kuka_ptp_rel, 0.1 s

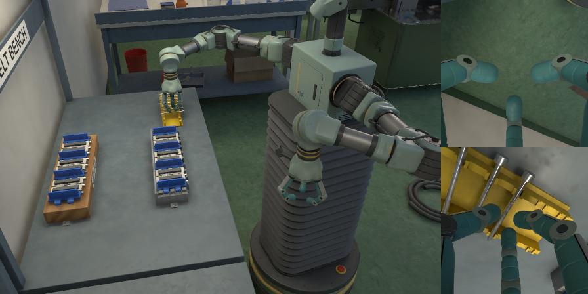R joints 90 61 -96 84 -120 100 92, 515 -439 60, 1 0 -100, 17 99 0, 19, tips 0 -25 147, 7 4 146, -19 3 151. L joints 123 79 -108 119 -121 124 -129, 360 418 192, 0 1 -100, -58 -81 -1, 36, tips 0 26 132, 23 -13 132, -22 -13 132. Torso joints 369. Base. Camera 847 1094 942, -28 -77 -58, -94 35 -1

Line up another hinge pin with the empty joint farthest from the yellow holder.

R: PTP_REL {A1 -0.84, A2 0.08, A3 0.12, A4 0.10, A5 0.02, A6 -0.87, A7 0.45}
L: GRIP(35.8)
